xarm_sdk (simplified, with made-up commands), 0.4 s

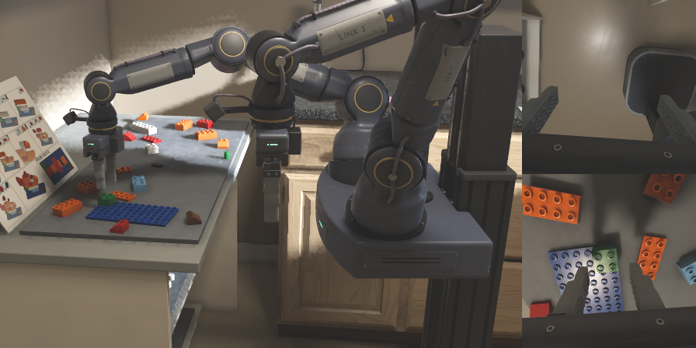R 670 -121 78, 0 0 -100, -28 -96 0, 43. L 300 391 241, 0 0 -100, 0 -100 0, 110. Base. Camera 337 1347 632, -2 -94 -34, -100 2 1
right.set_servo_cartesian([670.4, -121.3, 77.5, -179.8, -0.1, -16.0])
right.set_gripper_position(336)
left.set_servo_cartesian([300.5, 391.2, 241.0, -180.0, 0.1, 0.0])
left.set_gripper_position(850)
base.move(0.0, 0.0, 0.0)

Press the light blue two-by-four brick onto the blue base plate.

right.set_servo_cartesian([644.8, -180.1, 86.2, -180.0, -0.1, -45.1])
left.set_servo_cartesian([300.6, 391.1, 241.2, -179.9, 0.1, 0.0])
base.move(0.1, 0.1, 0.0)
